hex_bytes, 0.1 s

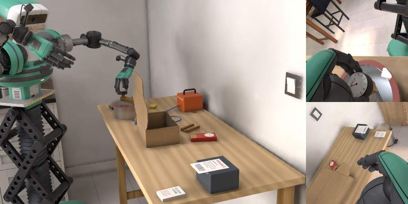R -350 203 1376, 57 45 69, 60 35 -72, 96, tips 15 -12 123, 21 106 124, 4 106 125, -13 107 122, -28 104 102. L -195 519 1962, 1 100 0, 56 -1 83, 42, tips 15 -17 124, 24 -74 125, 6 -75 126, -10 -43 56, -22 -41 51. Base. Camera 659, -1 29 96, 100 4 0

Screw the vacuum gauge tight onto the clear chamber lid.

800800800800800800000800800800800800800800800800800800800800800800800800800805800AC1B7C800800800800800800800800800800800800800800800800800800
